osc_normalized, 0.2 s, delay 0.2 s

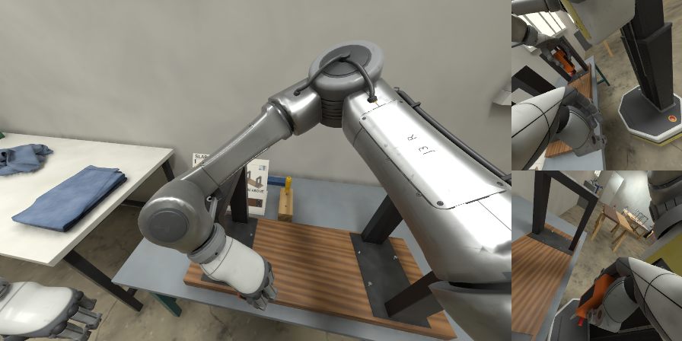R 285 7 1013, 5 0 -100, -44 -90 -2, 36, tips 14 25 134, 25 75 136, 7 78 136, -12 66 131. L 228 361 950, 0 0 -100, -6 100 0, 22, tips 15 -32 134, 26 -70 135, 7 -69 135, -11 -44 71. Base. Head -2 37. Camera 140 -1 1421, 79 -3 -61, -4 -100 0

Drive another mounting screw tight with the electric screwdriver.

[0.000, 0.000, 0.000, 0.000, 0.000, 0.000, 0.60, 0.000, 0.000, 0.006, 0.000, 0.000, 0.000, 0.000, 0.000, 0.000, 0.000, 0.000, 0.000, 0.000, 0.000, 0.000, 0.000, 0.000, 0.000, 0.57, 0.000, 0.000, 0.000, 0.000, 0.000, 0.000, 0.000, 0.000, 0.000, 0.000, 0.000, 0.000, -0.068, -0.291, -0.013, 0.000, 0.000]
